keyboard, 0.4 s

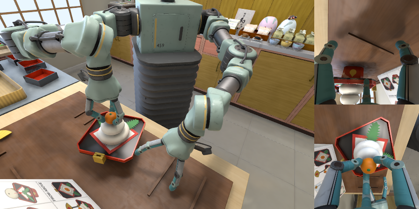R -134 349 356, 0 100 0, 90 0 44, 33, tips 0 -19 145, 24 13 146, -24 12 146. L 39 454 274, -37 93 4, 38 19 -91, 142, tips 0 82 147, 71 -41 147, -71 -41 146. Base. Camera 515, 3 63 78, 100 -5 0

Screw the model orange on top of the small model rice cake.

R> d1 f5 w1 q10 x16 thumb 0 4 -4 index -5 -2 -7 middle 5 -2 -7 L> a2 w1
